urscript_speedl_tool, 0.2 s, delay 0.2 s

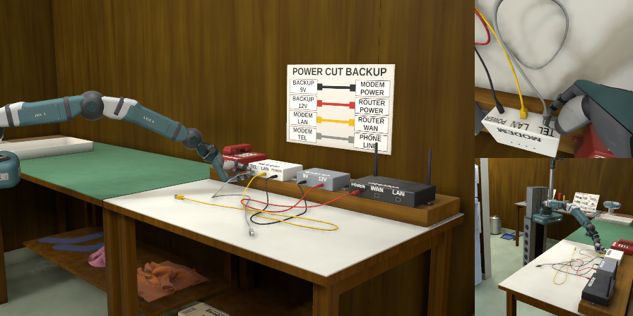R 34 388 1905, 99 7 13, -9 99 13, 0, tips 16 35 124, 20 55 126, 6 45 63. Base. Camera 453, 0 17 99, 100 1 0

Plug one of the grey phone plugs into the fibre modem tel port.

speedl(in_tool([-0.004, 0.001, -0.004, 0.00, 0.00, 0.00]), a=5)
rq_move(255)
set_thumb([0.006, 0.001, 0.004])
set_index([0.000, 0.000, 0.000])
set_middle([0.000, 0.000, 0.000])
set_base([0.000, 0.000, 0.00])
